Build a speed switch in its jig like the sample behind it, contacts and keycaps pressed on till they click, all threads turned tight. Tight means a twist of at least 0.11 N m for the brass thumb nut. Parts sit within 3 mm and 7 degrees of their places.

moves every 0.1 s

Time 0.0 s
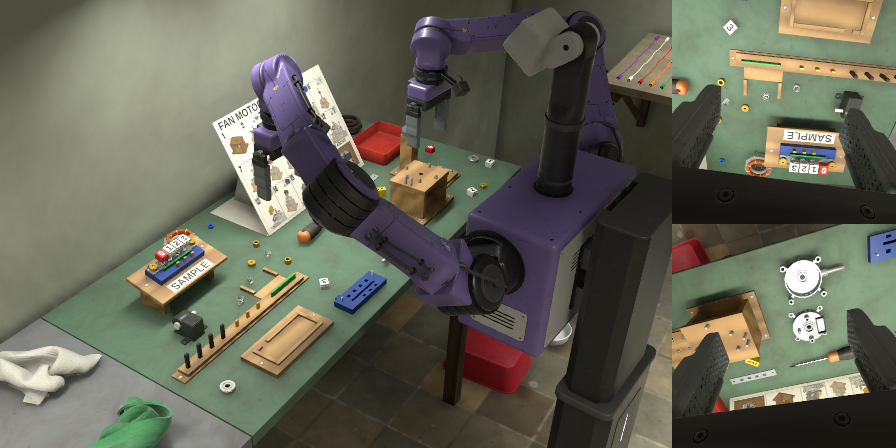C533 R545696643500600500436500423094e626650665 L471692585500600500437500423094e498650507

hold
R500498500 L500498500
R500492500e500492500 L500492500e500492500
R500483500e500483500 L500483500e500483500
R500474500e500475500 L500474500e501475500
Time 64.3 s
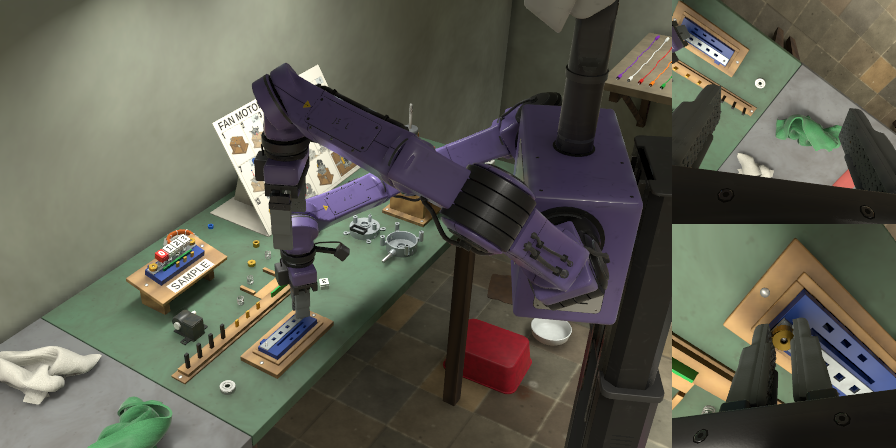C533 R477760573500600500531500405017e539710629 L478667512500600500484500401094e541624458

R500500500500500500510
R500500500500500500507
hold
R500500500
R500498500
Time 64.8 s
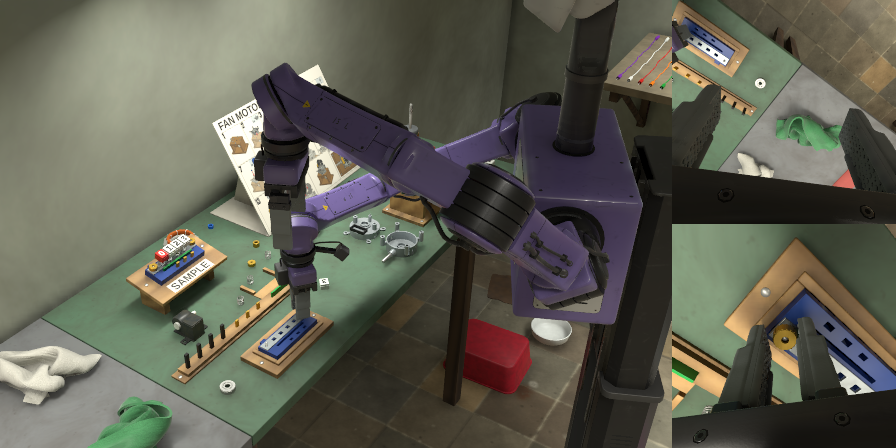C533 R477760573500600500530500405024e539710629 L478667512500600500484500401094e541624458

R500495500
R500489500
R500484500
R500481500
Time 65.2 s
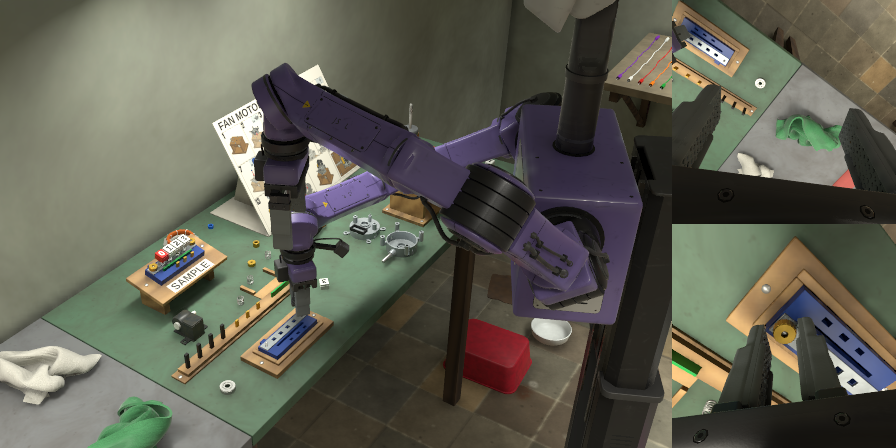C533 R477758573500600500531500405024e539709630 L478667512500600500484500401094e541624458

R501484500
R500489500
hold
hold
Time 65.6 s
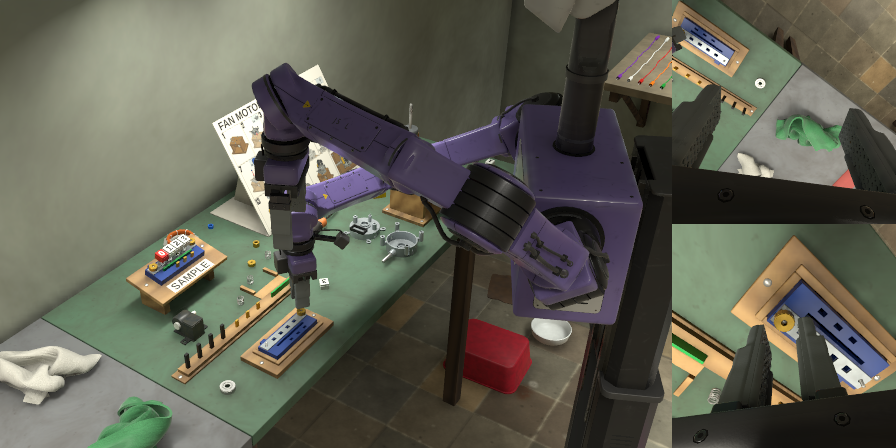C533 R477753573500600500531500405024e538707631 L478667512500600500484500401094e541624458

hold
B501500500
B510500500
B525500500
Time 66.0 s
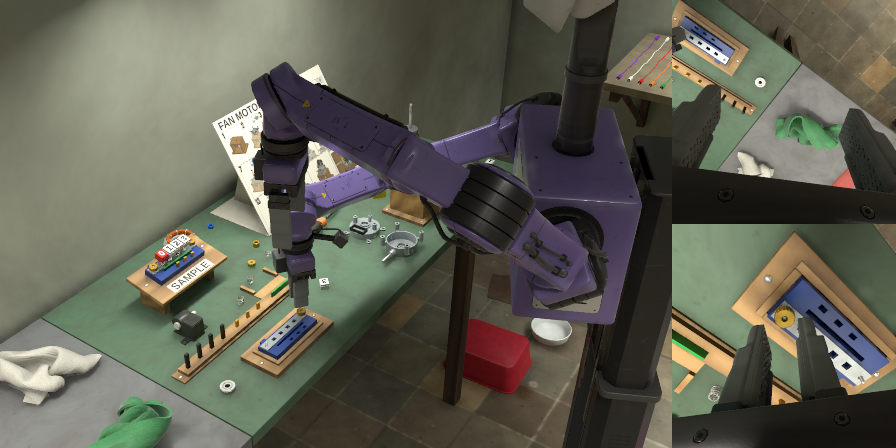C533 R476752573500600500531500405024e536707631 L477666512499600500484500401094e540624458

R498501501 B541500500
B549500500
B548500499
B538500499
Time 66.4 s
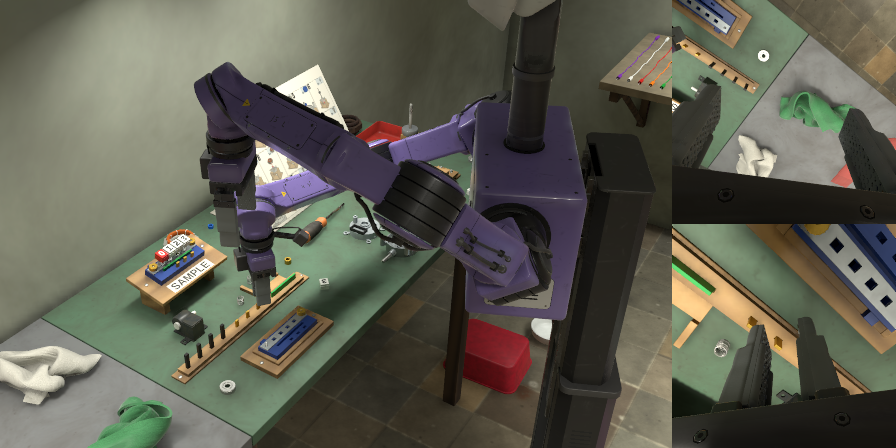C533 R455753577501600500531500405024e519707634 L456668516501600500484500401094e523624461

B521500500
hold
hold
hold
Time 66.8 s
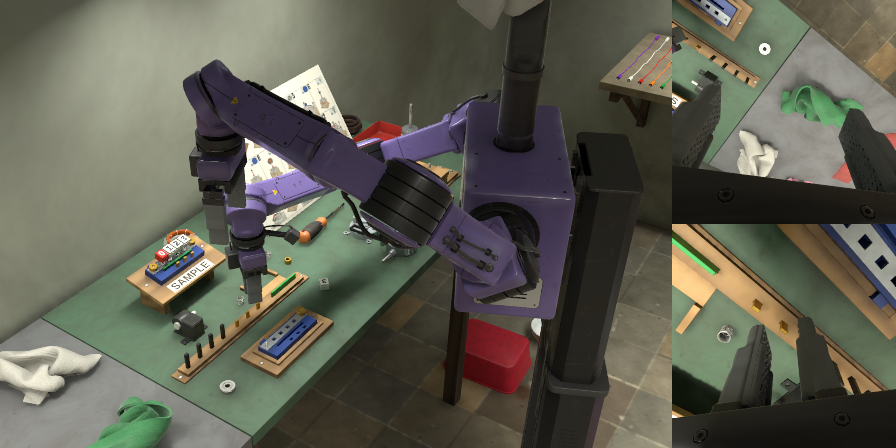C533 R454752577500600500531500405024e513707635 L455666516500600500484500401094e518624462

hold
hold
hold
hold
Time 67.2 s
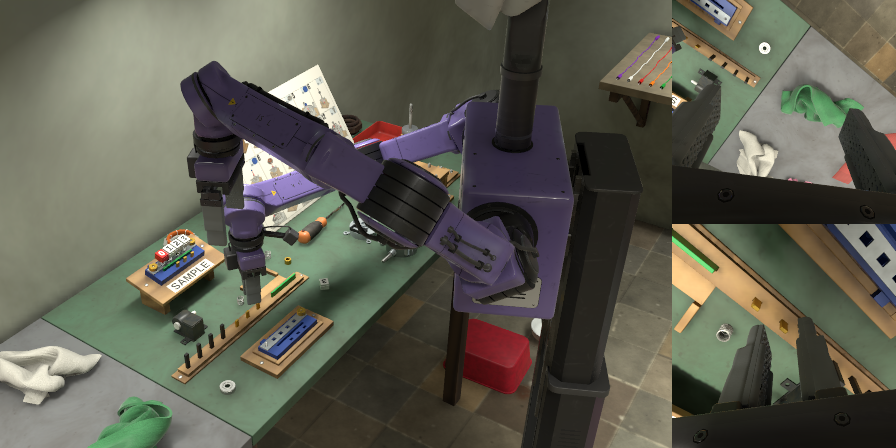C533 R452753577501600500531500405024e514707634 L453667516500600500484500401094e518624462

hold
hold
hold
hold
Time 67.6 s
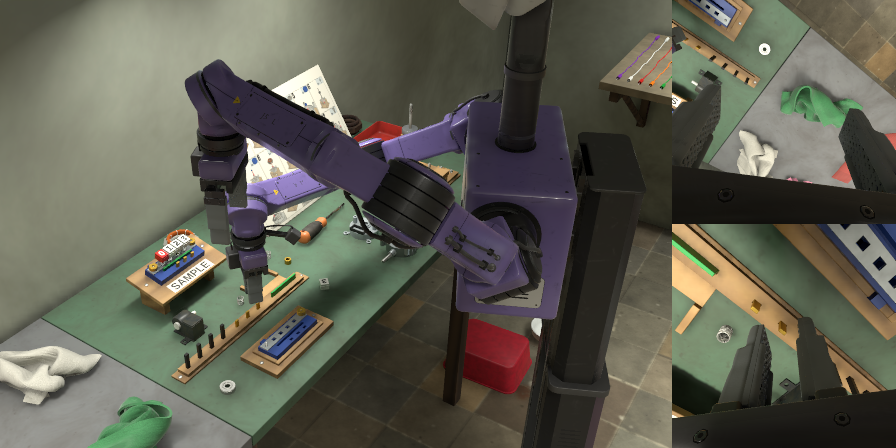C533 R453752577500600500531500405024e514707634 L455667516500600500484500401094e518624462

R499500503500496500500
R500499506500490500500
R499499512500480500500
R498500518500470500500
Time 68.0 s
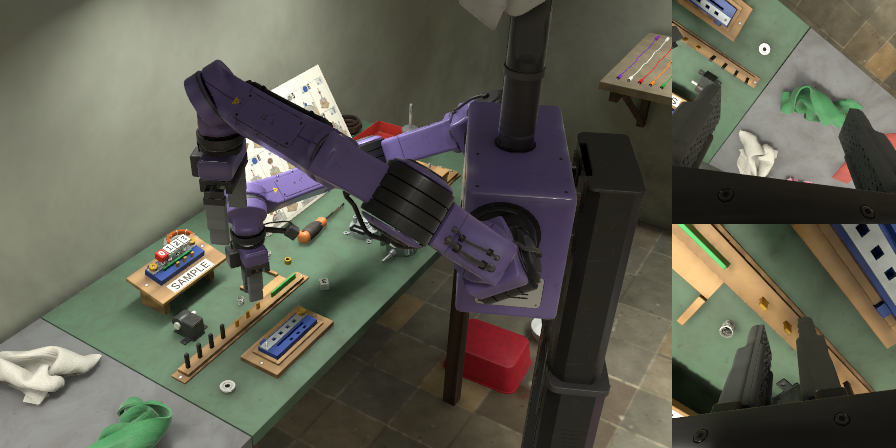C533 R453752579500600500544500410024e514706636 L455667516500600500484500401094e518624462

R496501525500461500500
R496500528500456500500
R496500530500453500500
R497499530500451500514
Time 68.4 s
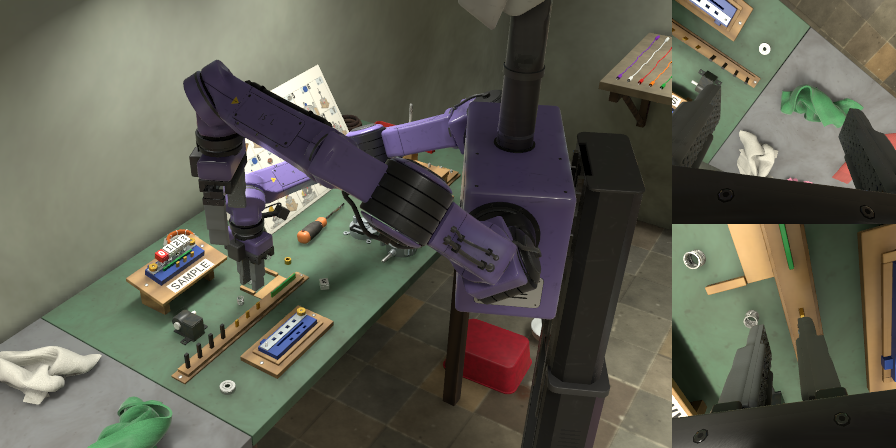C533 R451753589500600500582500443024e514702643 L454667516500600500484500401094e518624462

R496500531500450500500
R496500530500450500500
R496500530500451500500
R496499530500451500500
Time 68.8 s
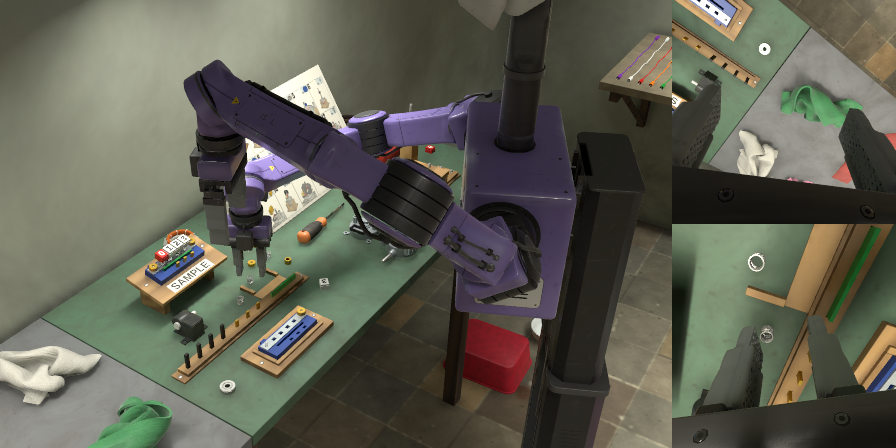C533 R450753597500600500600500491038e516698650 L454667516500600500484500401094e518624462

R496499531500451500500
R496500531500451500500
R496500531500451500500
R495500530500450500500e506492513
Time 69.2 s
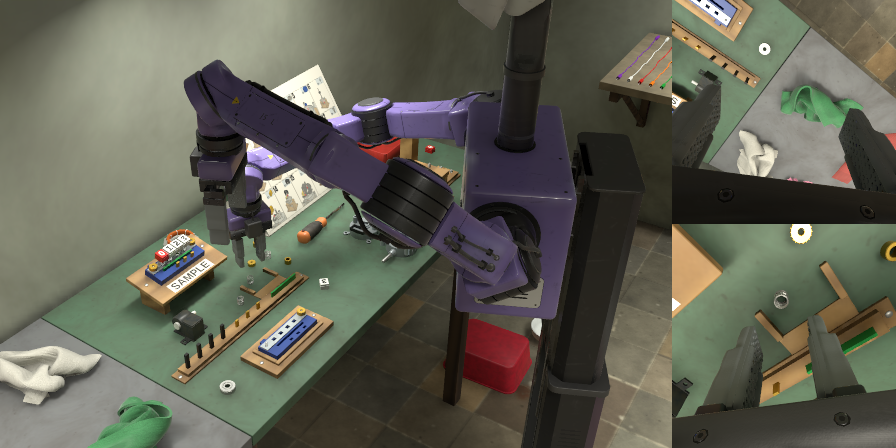C533 R449753609500600500585500553038e517693656 L454667516500600500484500401094e518624462

R496500530500450500500
R496501530500450500500
R496503530500451500500
R496508529500453500500
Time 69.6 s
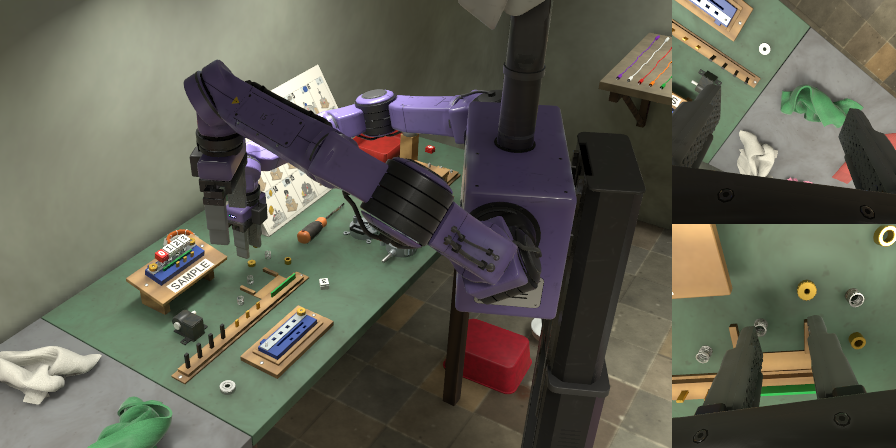C533 R447753619500600500541500591038e520690660 L454667516500600500484500401094e518624462

R497516524500461500500
R498524518500471500500
R499525510500483500500
R500522505
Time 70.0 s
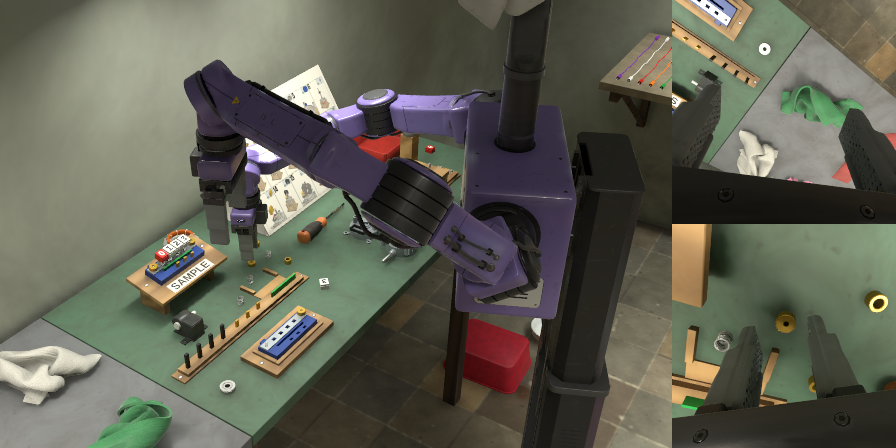C533 R446761625501600500509500600038e521691662 L454667516500600500484500401094e518624462

R500513501
hold
hold
hold
R501505500
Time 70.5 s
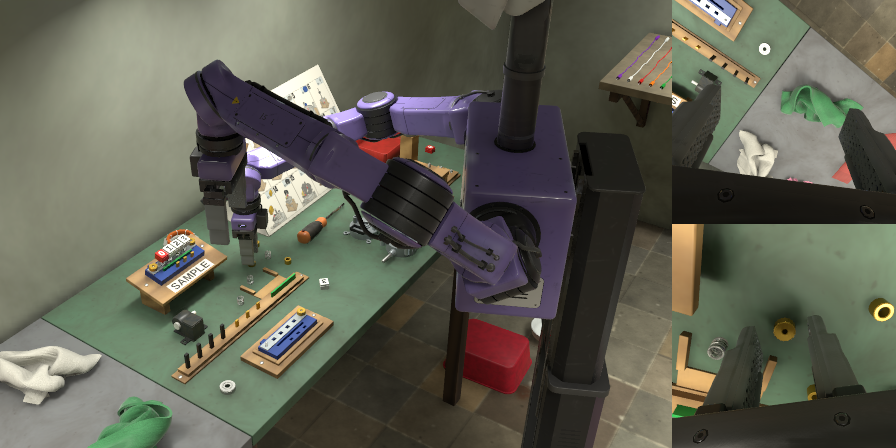C533 R446763625500600500509500600038e521692661 L454667516500600500484500401094e518624462

R502510500
R502515500
R501515500
hold
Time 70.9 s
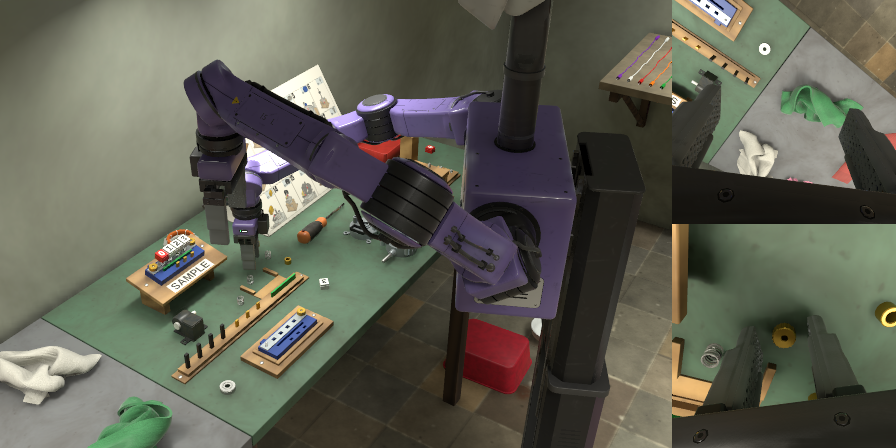C533 R447766625500600500509500600038e521694661 L454667516500600500484500401094e518624462

R500505500
hold
hold
R500500500500500500462
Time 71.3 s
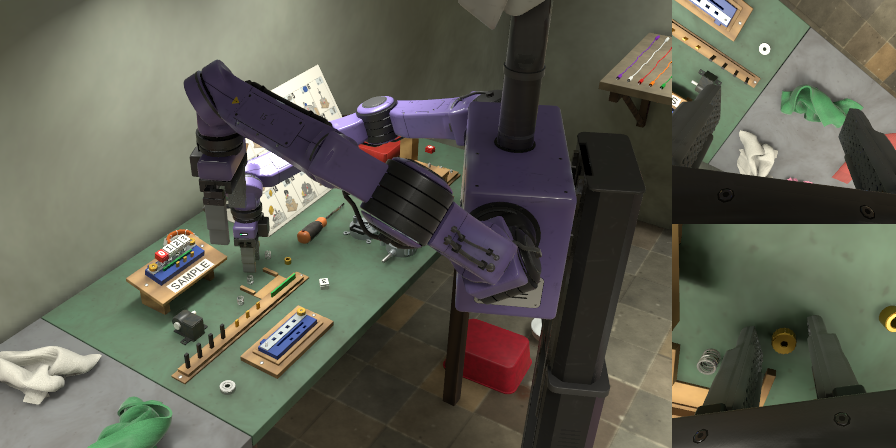C533 R447768625500600500509500600038e521694660 L454667516500600500484500401094e518624462

hold
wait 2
R500499500
R500494500
R500485499
